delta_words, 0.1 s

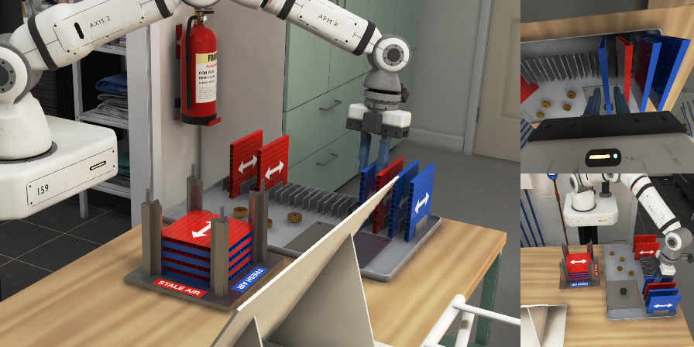R 228 528 1448, -9 98 -15, 87 0 -49, 23. Base. Camera 643, 1 35 94, 100 -3 0

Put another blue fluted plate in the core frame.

R right 0 close 15 B500500500
